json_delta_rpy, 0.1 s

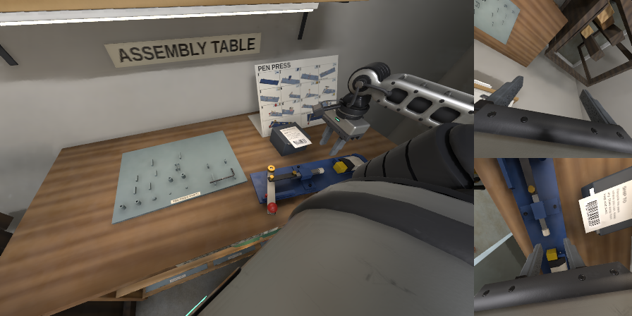R 206 -512 984, 0 0 -100, 90 -43 0, 41. L 381 342 1440, 44 16 -88, -19 98 8, 110. Base. Head -39 48. Camera 102 -49 1338, 52 -42 -74, -62 -78 0

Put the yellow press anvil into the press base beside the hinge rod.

{"right": {"position": {"x": 13.6, "y": 15.2, "z": 4.8}}}
